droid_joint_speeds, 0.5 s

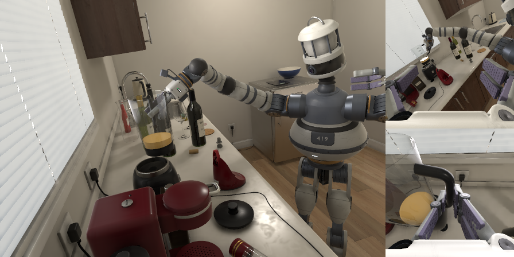R joints 139 41 70 53 -112 -74 -130, 583 -490 1221, 66 -52 -53, -65 -76 -6, 13. L joints 146 76 80 122 -7 -43 108, 267 98 1249, 11 -99 -7, -90 -7 -43, 120. Torso joints 440. Camera 1194 120 1451, -76 -55 -35, -54 83 -15

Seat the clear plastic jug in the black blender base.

[-0.18, -0.24, -0.01, -0.52, 0.10, 0.18, -0.19, 1.00, 0.00, 0.00, 0.00, 0.00, 0.00, 0.00, 0.00, 0.00, 0.000]
